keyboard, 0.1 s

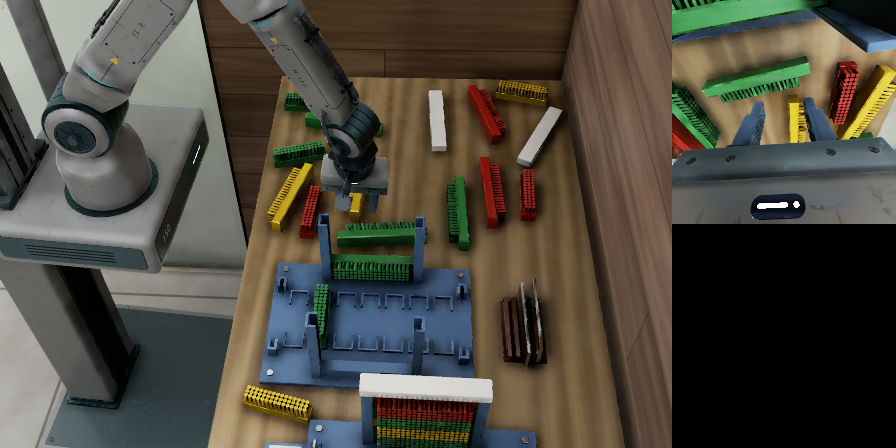R -4 1025 946, 2 98 20, -99 0 14, 44. Base. Camera 1928, -3 75 66, 100 4 0

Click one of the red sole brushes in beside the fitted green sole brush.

> a17 f4 w12
